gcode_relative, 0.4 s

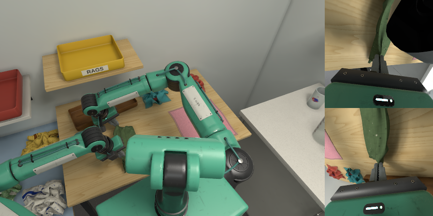R 589 -36 90, 6 -39 -92, 14 91 -38, 2. L 414 13 93, 4 -39 -92, -14 -91 38, 3. Base. Camera -78 112 921, 57 -36 -74, -53 -85 1

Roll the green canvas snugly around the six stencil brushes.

T1 G91 G1 X-1.8 Y-9.4 Z9.9 A-1.9 B-1.0 C0.5 S3.5
T2 G91 G1 X-2.2 Y-10.6 Z10.9 A-1.8 B-0.7 C0.4 S3.8
